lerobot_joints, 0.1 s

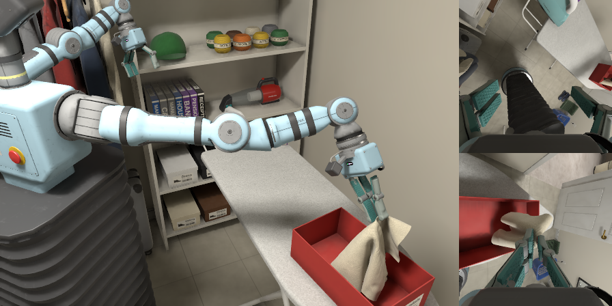R joints 58 72 28 1 -86 -27, 170 -818 1121, -30 -50 -82, -50 -65 58, 7. L joints 100 -13 15 25 -113 15, 520 17 1236, -8 -34 -94, -12 -93 35, 120. Torso joints 428. Camera -481 -766 1624, 78 36 -52, 40 -92 -3
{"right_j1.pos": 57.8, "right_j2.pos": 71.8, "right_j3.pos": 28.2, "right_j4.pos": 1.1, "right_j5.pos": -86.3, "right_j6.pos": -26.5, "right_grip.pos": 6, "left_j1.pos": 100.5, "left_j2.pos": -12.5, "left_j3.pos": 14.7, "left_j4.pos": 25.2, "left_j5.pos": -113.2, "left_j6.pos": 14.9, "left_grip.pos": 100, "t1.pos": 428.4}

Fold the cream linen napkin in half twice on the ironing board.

{"right_j1.pos": 58.0, "right_j2.pos": 71.7, "right_j3.pos": 28.1, "right_j4.pos": 0.9, "right_j5.pos": -86.3, "right_j6.pos": -26.6, "right_grip.pos": 6, "left_j1.pos": 100.5, "left_j2.pos": -12.5, "left_j3.pos": 14.6, "left_j4.pos": 25.2, "left_j5.pos": -113.1, "left_j6.pos": 14.8, "left_grip.pos": 100, "t1.pos": 428.4}
